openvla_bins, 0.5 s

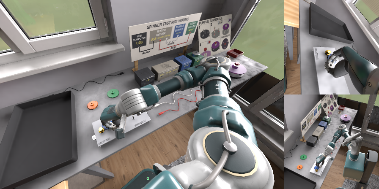R -134 145 512, -1 64 77, -98 -15 12, 14, tips 15 31 124, 24 59 125, 6 61 125, -10 43 55, -22 42 51. Base. Camera 555, 0 -64 -77

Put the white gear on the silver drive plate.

128 133 133 128 128 128 0 128 130 128 128 127 128 128 128 128 128 128 128 128 128 128 128 128 128
